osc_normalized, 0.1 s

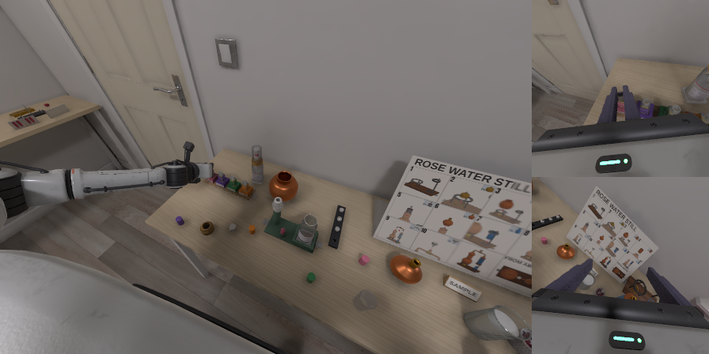R 335 -514 1056, 83 1 -55, 28 -87 41, 128. L 597 449 831, 78 23 -58, 29 -96 0, 14. Base. Head 20 46. Camera 146 27 1340, 66 23 -71, 33 -94 0

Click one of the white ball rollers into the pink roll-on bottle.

[0.000, 0.000, 0.000, 0.000, 0.000, 0.000, -1.00, 0.002, 0.004, 0.003, 0.000, 0.000, 0.000, 0.55, 0.000, 0.000, 0.000, 0.000, 0.000]
